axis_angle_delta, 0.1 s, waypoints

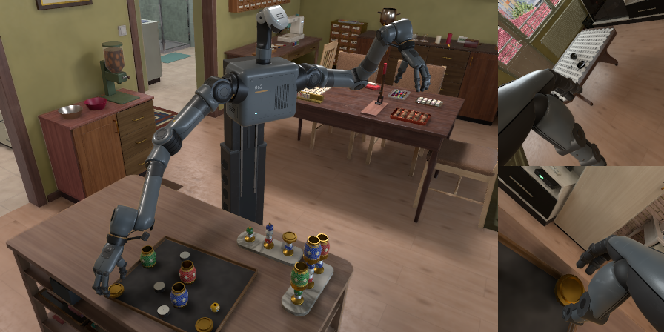R 429 -777 57, 0 1 -100, 56 -83 0, 62, tips 17 8 123, 27 86 125, 6 86 124, -13 40 67. L 422 462 555, 0 0 -100, -100 0 0, 96, tips 17 13 122, 29 -106 123, 6 -107 125, -18 -107 121. Camera 1442 -857 1020, -76 43 -49, 49 87 2

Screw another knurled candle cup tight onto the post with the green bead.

right position: 0.0 0.0 -2.0; rotation: -0.99 -0.12 0.02 0.3; gripper: 6.2; thumb: 0.0 0.1 0.0; index: -0.1 -0.1 0.0; middle: 0.0 0.0 0.0; ring: 0.0 0.0 0.0
left position: 0.1 0.0 0.0; rotation: -0.09 0.11 0.99 0.2
